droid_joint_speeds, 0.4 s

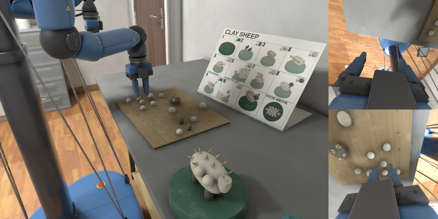R joints -38 -11 99 -1 -87 122, 306 -45 58, 1 -1 -100, -99 -10 -1, 31. L joints 0 -40 142 0 -106 0, 177 216 201, -7 0 -100, 0 -100 0, 94. Torso joints 831. Base. Camera 59 -916 454, 32 82 -47, 92 -38 -4

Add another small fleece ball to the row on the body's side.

[0.00, 0.02, -0.03, 0.00, -0.02, 0.01, 0.67, 0.01, 0.00, 0.00, 0.00, 0.00, -0.01, 0.00, 0.000, 0.000, 0.000, 0.000]
